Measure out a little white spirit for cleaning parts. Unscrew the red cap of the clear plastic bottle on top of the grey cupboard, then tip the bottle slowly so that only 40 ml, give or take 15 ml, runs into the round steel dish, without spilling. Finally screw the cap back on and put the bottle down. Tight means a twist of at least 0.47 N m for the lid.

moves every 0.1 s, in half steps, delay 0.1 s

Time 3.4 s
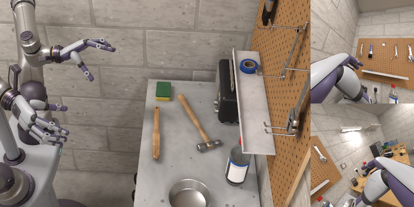C546 R434730453590543509518483403105t516488636i528615637m506616638r482616634 L452745535581537455442564449106t517512636i528385637m505384638r482384634

hold
L500498498
L502494492500502498500
L506486483500506498500
L513474472501512496500
L515464463502514492500
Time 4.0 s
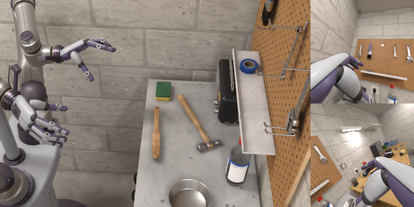C546 R434730453590543509518483403105t516488636i528615637m505616638r482616634 L453743533580536453442564450106t517512636i528385637m506384638r482384634

L518454451502518490500
L523448442505522489500
L525442440505526487500
L526436434508528483500
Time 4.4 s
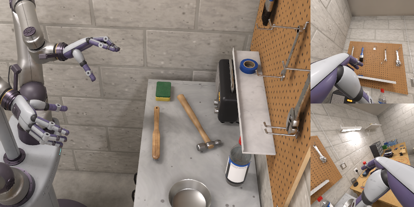C546 R434730453590543509518483403105t516488636i528615637m505616638r482616634 L457734523576533444440570460106t517512636i528385637m506384638r482384634

L528434435513528482500
L531436433517530482500
L532440438519532480500
L533450442523532481500
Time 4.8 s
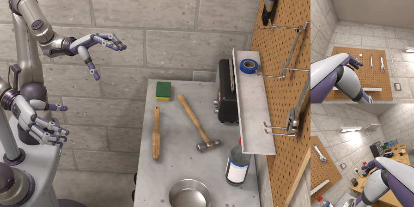C546 R434730453590543509518483403105t516488636i528615637m505616638r482616634 L462721510568530433442578477106t517512636i528385637m506384638r482384634

L535460449530530480500
L539474460533528481500
L542488471537526484500
L545504484542522488500
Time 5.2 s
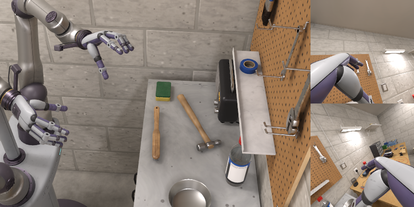C546 R434730453590543509518483403105t516488636i528615637m505616638r482616634 L470712497555538425453588511106t517512636i528385637m505384638r482384634

L548518499544520488500
L550532512545518493500
L550542523547516495500
L550552533550512498500
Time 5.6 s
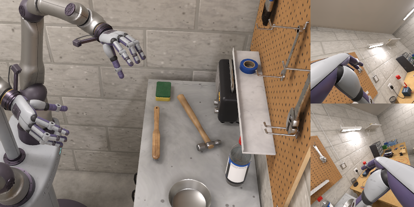C546 R434730453590543509518483403105t516488636i528615637m506616638r482616634 L481717497547558434465581546106t517512636i528385637m506384638r482384634

L548558541549510502500
L544560548546508505500
L541560551544506507500
L535554552542506506500
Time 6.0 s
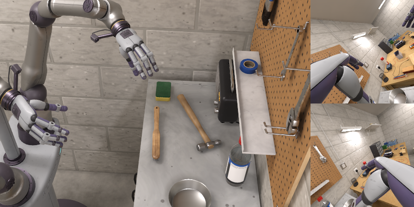C546 R434730453590543509518483403105t516488636i528615637m505616638r482616634 L491730506541580456469558575106t517512636i528385637m505384638r482384634

L531552551539504508500
L523544549533502508500
L518536544527502509500
L512528534521502507500
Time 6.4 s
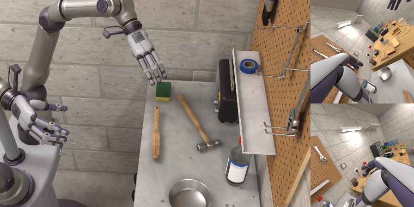C546 R434730453590543509518483403105t516488636i528615637m506616638r482616634 L497742519535591479470533589106t517512636i528385637m506384638r482384634

L508522525517500504500
L506512518512500503500
L502506507
hold
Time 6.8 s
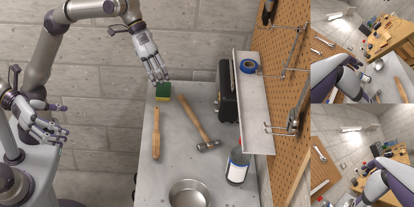C546 R434730453590543509518483403105t516488636i528615637m506616638r482616634 L499747525531594490469520593106t517512636i528385637m506384638r482384634

hold
hold
R504502501 L500500500
R520512501502498499500
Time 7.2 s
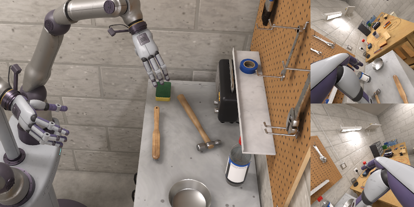C546 R434730453590543509518483403105t516488636i528615637m506616638r482616634 L499747525531595490469520593106t517512636i528385637m505384638r482384634

R542522504
R565534506503498497500
R582544508503496495500
R591550506505494495500
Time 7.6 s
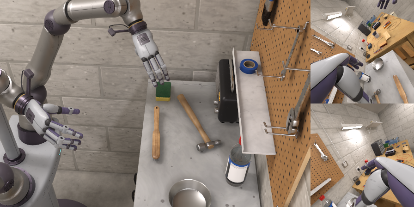C546 R445736454590541511519485403105t516488636i528615637m505616638r482616634 L499747526531595490469520593106t517512636i528385637m505384638r482384634

R595552509505494495500
R597554509505496495500
R599554508505496495500
R599554508505494495500
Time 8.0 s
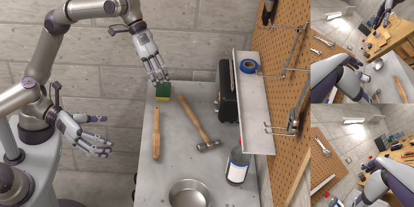C546 R466747456591538516522488403105t516488636i528615637m506616638r482616634 L499747526531595490469520593106t517512636i528385637m506384638r482384634

R597552507505494495500
R597552507505496495500
R599554508505496495500
R601554508505496495500
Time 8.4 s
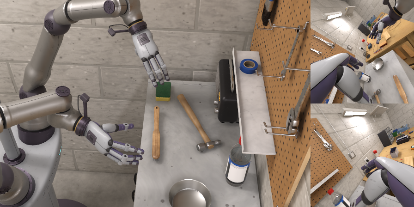C546 R487759458592534522526491404105t516488636i528615637m506616638r482616634 L499747526531595490469520593106t517512636i528385637m506384638r482384634

R599554508505496495500
R601554508505496495500
R597552507505496495500
R599554508505496495500
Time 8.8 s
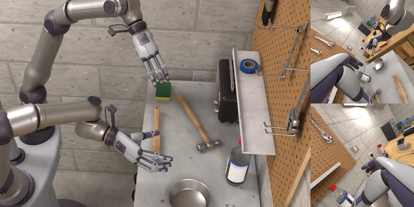C546 R508770460592530526529494405105t516488636i528615637m505616638r482616634 L499747525531595490469520593106t517512636i528385637m506384638r482384634

R601554508506496493500
R599554510506496493500
R597554509505494495500
R599554508505494495500
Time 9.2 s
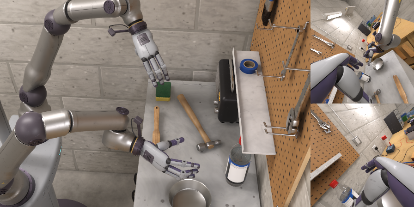C546 R530782462592525531533497406105t516488636i528615637m506616638r482616634 L499747526531595490469520593106t517512636i528385637m505384638r482384634

R597552507503496495500
R589548507503496495500
R575540506503498495500
R556530506503498497500
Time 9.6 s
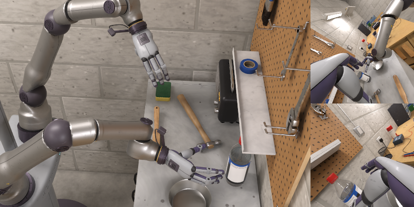C546 R550793464591521535536499407105t516488636i528615637m506616638r482616634 L499747525531595490469520593106t517512636i528385637m505384638r482384634

R536518503503498497500
R518508500
R508504502
hold
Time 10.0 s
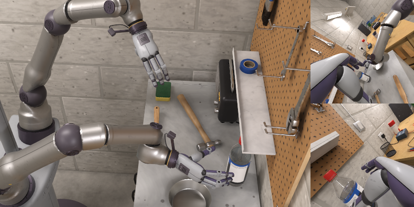C546 R557796464591519536537500407105t516488636i528615637m506616638r482616634 L499747525531595490469520593106t517512636i528385637m506384638r482384634

hold
R507510506t500502501i500497501m500497500r500497500
R518520511t500504501i500498501m500499500
R531526516t500513503i500493502m500496500
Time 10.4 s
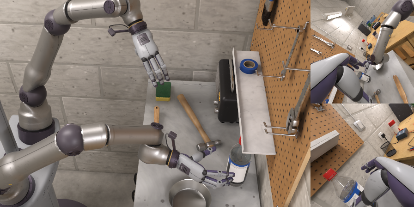C546 R557797465591519536537500407105t516488636i528614637m506615638r482615634 L499747525531595490469520593106t517512636i528385637m505384638r482384634

R539526518t500503501i500499500m500499500
R544524521t500497500m500499500
R543516519
R543508519
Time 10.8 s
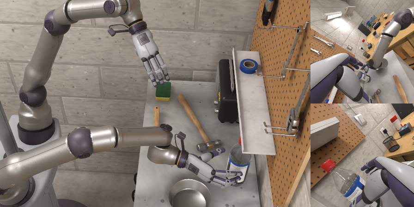C546 R566803470591519536537500407103t516493637i528611638m506613638r483613634 L499747525531595490469520593106t517512636i528385637m505384638r482384634

R541504516
R541504516
R540504514t500505501i500497500m500497500r500497500
R536502513t500507501i500495500m500495500r500495500
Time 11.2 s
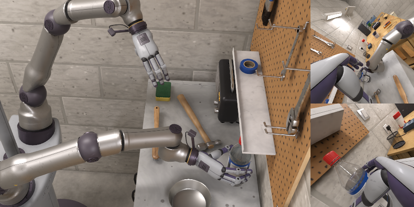C546 R576804473591519536537500407105t517490636i528612638m505613638r483613634 L499747525531595490469520593106t517512636i528385637m505384638r482384634

R528500511i500495500m500495500
R518500509t499500500i500499500m500499500r500496500
R513500505t500507501i500496501m500498500
Rt500501500i500499500m500498500
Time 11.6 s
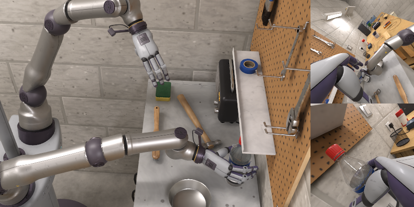C546 R581805475591519536537500407095t516496637i528607638m506608638r483607634 L499747525531595490469520593106t517512636i528385637m506384638r482384634

Rt500507501i500496501m500497500
R500500500t500516501i499490501m500494500
Rt500498499i500500499m500498500r500498500
Rt500497499i500500499m500495500r500495500
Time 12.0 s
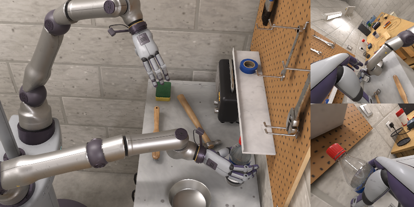C546 R581805476591519536537500407077t517508639i527599639m506604638r483606634 L499747525531595490469520593106t517512636i528385637m506384638r482384634

Rt500489498i500501499m500495500
Ri500496500r500495500
Ri500496500m500495500r500495500
Ri500496500m500495500r500495500
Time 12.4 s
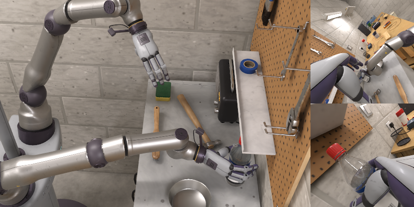C546 R581805476591519536537500407084t516498637i527599638m505599638r484601634 L499747525531595490469520593106t517512636i528385637m506384638r482384634

Ri500496500m500495500r500495500
Ri500496500m500495500r500495500
Ri500496500m500495500r500495500
Ri500496500m500495500r500495500
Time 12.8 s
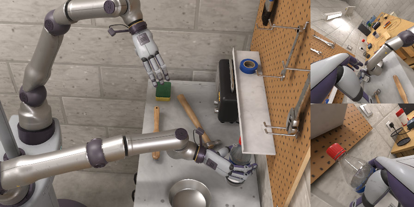C546 R581805476591519536537500407080t517497637i526595638m505592638r484594634 L499747525531595490469520593106t517512636i528385637m506384638r482384634

Ri500496500m500495500r500495500
Ri500495500m500495500r500495500
Ri500495500m500495500r500495500
Ri500495500m500495500r500500499
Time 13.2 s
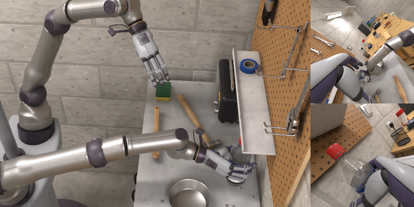C546 R581805476591519536537500407075t517497637i526590638m506587638r485590634 L499747525531595490469520593106t517512636i528385637m506384638r482384634

Ri500495500m500495500r500501500
Ri500500499m500495500
Rt500502501i500499500m500499500
Rt500512501i500495499m500498499r500499500
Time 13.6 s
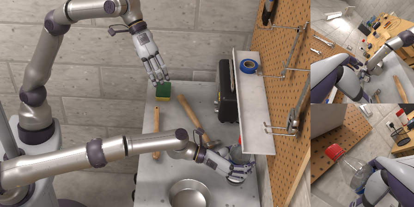C546 R581804476591519536537500407070t517497637i526586638m506581638r485590634 L499747525531595490469520593106t517512636i528385637m506384638r482384634

Rt501523501i499488499m500495498r500497500
Rt501531499i499483497m500492497r500496499
Rm500492497r500496499
Rt501524497i498480496m500486497r500496500
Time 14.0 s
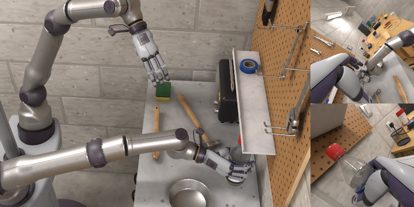C546 R581805476591519536537500407052t517513638i525582637m506579637r485587633 L499747526531595490469520593106t517512636i528385637m505384638r482384634

Rt500521497i498479496m500486497r500496500
Rr500495500
Rr500495499
hold
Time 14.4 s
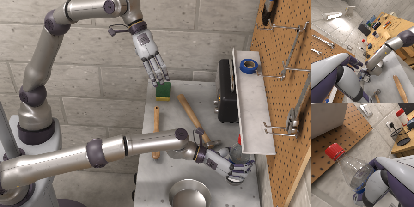C546 R581804476591519536537500407046t517515636i525579637m505576637r485584634 L499747525531595490469520593106t517512636i528385637m505384638r482384634

hold
R495488505 Lt500495501i499505501m500506500r501506500
R489476510500498500500 Lt500489501i499511501m500511500r501511500
R477456519499496498500 Lt500489501i499513500m500512500r501512500
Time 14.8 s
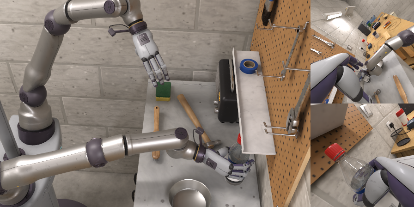C546 R581804476591519536537500407046t516514636i525578637m505575637r485583633 L499747525531595490469520593105t517509636i528388638m506387638r483387634

R464446528499496498500t502521498i499485496m500491497r500497500 Lt500488500i499511500m500512500r501512500
R448448543497492495500 Lt500489500i499510500m500512500r501512500
R434460550496488493500 Lt500499500i500501500m500501500r501506500
R424472557494486490500 Lt500485500i499510500m500504500r501506500
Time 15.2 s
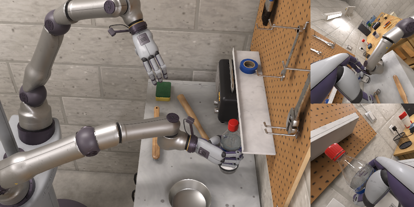C546 R572794484590516541542497409045t516514636i525577637m506575637r485583634 L499747525531595490469520593075t517494637i527403638m505403638r484403634

R421482563492486490500 Lt500499500i500501500r500502500
R420486567492484490500 Lt500498500i500503500m500505500r500503500
R420486567495484488500 Lt500490499i500506499m500505499r500501500
R420490567495484488500 Lt502467494i498520498m500510498
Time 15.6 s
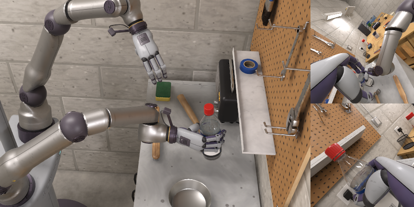C546 R554789498585511551552489415045t516514636i525577637m506575637r485583634 L499747525531595490469520593068t517491637i526406638m505406638r484406634

R420494567492484490500t503521498r500496499 Lt500498500i500502500m500502500
R418498566492484490500 Lt499512501i501494501m500498501
R420502567495484488500 Lt499520502i501489501
R427506562495484488500
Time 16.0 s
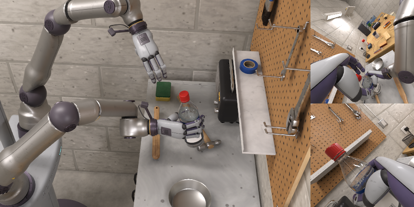C546 R536788513579507560560480423045t517514636i525577637m506575637r485582633 L499747526531595490469520593058t516484637i526410638m505409638r484407634

R432510559494486490500
R445512546494488492500
R461512534496492493500
R477510519497496495500
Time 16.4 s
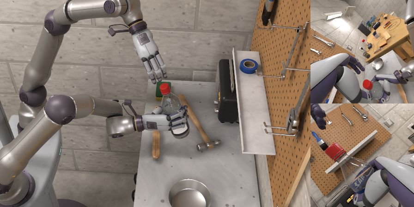C546 R523790524574504567566474429045t517514636i525577637m506575637r485582633 L499747526531595490469520593065t516489637i526408638m505408638r484407634

R487504511
R495500505498498500500
hold
hold
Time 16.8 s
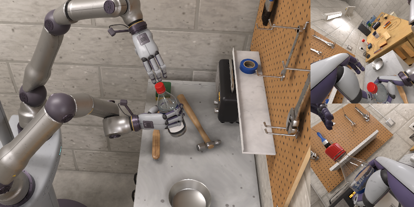C546 R519792527572503569567471431045t517514636i525577637m505575637r485582633 L499747525531595490469520593065t516489637i526408638m505408638r484407634

hold
L502504500502504499500t500496500i500502500m500503500r500503500
L504510501504510499500t500494500i500504500m500505500r500505500
L508518502505516497500m500505500
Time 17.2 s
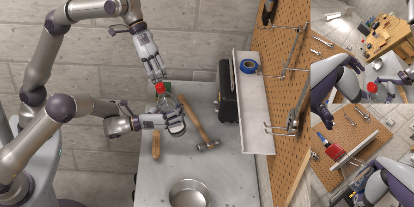C546 R520792527572503569567471431045t517514636i525577637m505575637r485582633 L499748526531594491471519594062t517488637i526409638m506409638r485408634

L512526503507522498500t500496500i500505500m500505500r500505500
L512528503509524498500t500500499i500501500m500501500r500504500
L512530501509524496500t501485498i499509499m500505499
L512532501507522496500t500499500i500502500m500501500
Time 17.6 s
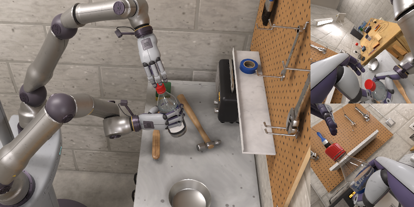C546 R520792527572503569567471431045t517514636i525577637m506575637r485582633 L501753526532594491487514598053t517483637i526413638m505414638r485414634

L515536499504518499500t500488499i499509499m500505499
L511532499502510500500t499506501i500498500m500499500
L509528498t500501500i500502500m500502500r500503500
L507520498t500501500i500501500r500504500
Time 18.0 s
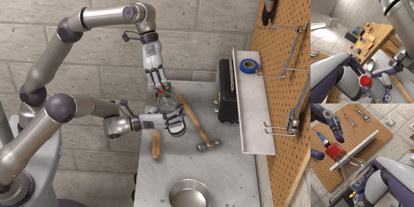C546 R520792527572503569567471431045t517514636i525577637m506575637r485582633 L504760526532594490499511599042t517477636i525419638m506417637r485415634

L504512499t501490499i499507499m500503500
L502506499t500499500i500501500m500501500
Lt500502500i500498500m500501500
L500500500t499505501
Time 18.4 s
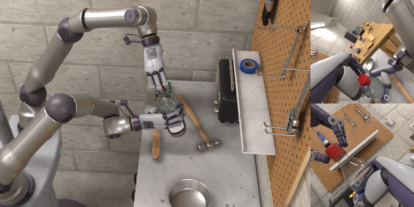C546 R520792527572503569567471431045t517514636i525577637m505575637r485582633 L505763526532594490498511599035t517473636i525423637m505419638r485418634

Lt500499500i500502500m500502500r500503500
Lt500492500i499509500m500508500r501509500
Lt500488500i499511500m500511500r501512500
Lt500490500i499510500m500512500r501511500
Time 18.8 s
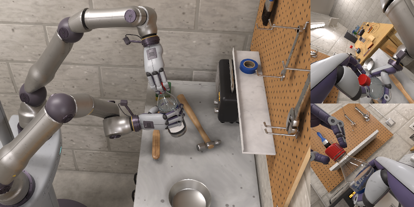C546 R520792527572503569567471431045t517514636i525577637m505575637r485582633 L505763526532594490498511599031t517472637i525425638m506424638r486424634

Lt501488497i500506498m500501499r500502500
Lt504467487i499517493m500505496
Lt505460482i498521491m500507495
Lt504461483i498526491m500513495
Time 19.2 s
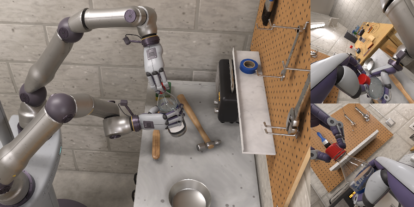C546 R520792527572503569567471431045t517514636i525578637m506575637r485582633 L505763526532594490498511599026t517468636i525425638m506425637r486429634

Lt504464484i498529490m500516495r500504500
hold
hold
Lt503471489i498521493m500511496
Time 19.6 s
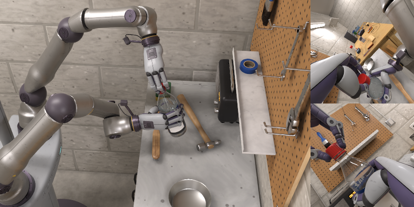C546 R520792527572503569567472431045t518515636i525578637m505575637r485582633 L505763526532594490498511599025t517467636i525426638m506426638r487432634

Lt501490497i499507498m500504498r500499500
Rt500520498r499497500 Lt500501500i500499500m500499500r500498500
Li500498500m500498500r500497500
Lt500501500i500498500m500498500r500496500
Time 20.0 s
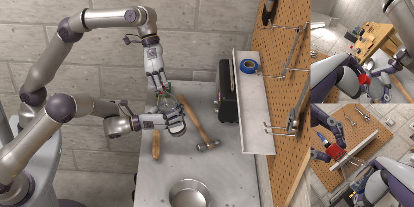C546 R520792527572503569567471431045t517514636i525578637m506575637r485582634 L505763526532594490498511599029t517470637i525425638m505425638r487431634

Ri499485496r499496499 Lt500501500i500498500m500497500r500496500
Lt500505500i500496500m500496500r499494500
Lt500505500i500497500m500497500r499494500
Li500500499m500501500
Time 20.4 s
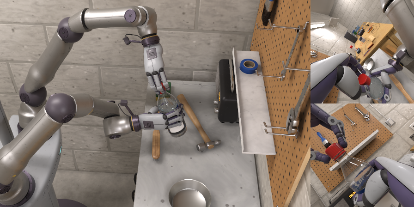C546 R520792527572503569567471431045t517514636i525577637m505575637r485582633 L505763526532594490498511599035t517473637i525421638m505421638r486425634

Lt500501500
Li500502500
L504500501
L506498501t500498500i500501500m500503500r500504500
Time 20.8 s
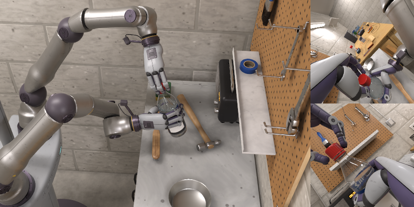C546 R520792527572503569567471431045t517514636i525577637m505575637r485582633 L505763526532594490498511599036t517475637i525422638m506422638r486422634

Lt500492500i499507500m500509500r501506500
Lt500489500i499511500m500506500
Lt500494500i500504500m500506500r501506500
Lt501490497i500506498m500503498r500506500
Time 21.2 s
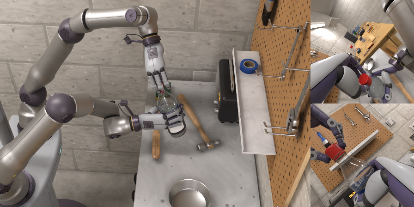C546 R520792527572503569567471431045t516514636i525577637m505575637r485582633 L506762526532594490498511599028t516471637i525425639m506428638r486428634

Lt503468488i498519493m500510496
Lt506451474i497531487m500516492
Lt508447469i497535484m500518491
L500500500500498500500t508447470i497537484m500520491r500501500
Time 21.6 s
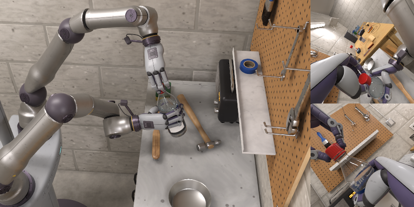C546 R520792527572503569567471431045t517514636i525577637m506575637r485582633 L506763526532594490498511599024t517468636i525425638m505429638r487433634

L500500500498492500500
L500500500496482501500t507449470i497537483m500521490
Ri500485497m500490497r499497499 L500500500491472502500t508449470
Ri500485497r499497499 L498500500487464503500t509450471
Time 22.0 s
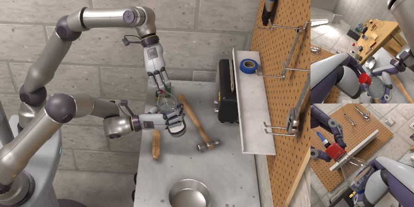C546 R520792527572503569567472431045t517514636i525577637m505575637r485582633 L506763526532594491489514598024t515467636i525425638m505429638r487434634

Ri500485497r499497499 L498500500487458503500
Ri500485496r499497500 L498500500487458503500t512455477i497532487m500519492
Ri500485496r499497500 L500500502484458504500t515451473i497533485m500521490
Rt501520499i500484496r499497500 L500500502484454504500t518452474i497531486
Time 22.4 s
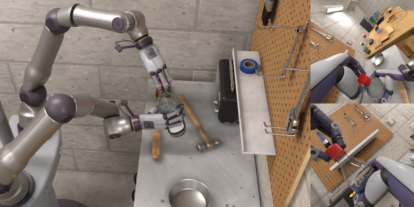C546 R520792527572503570567472432044t517515636i525577637m506574637r485582633 L506763526532594490460523589023t507467635i524427638m506428638r487434634

Rt500518499i500487497m500493497r500497500 L500502502484450504500t518454476i497531487m500520491
L498500501484446504500t519455477i498529488
Rt502518499i500488497r500497500 L498500501484446504500
L498498500484448504500t523457479i498527489m500519491
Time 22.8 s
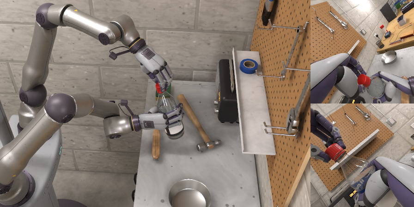C546 R520792528572504570568471432039t515517636i525574637m506571636r486579633 L506763526532594490434530569022t505466635i524428638m506428638r487434634

L500500500484450506500i498525490
Rt504519498i500490497r500497499 L498500500484448506500t528458480i498524491
L500500502484444506500t531459481
L499498504480432507500t533460481i498521492m500518492
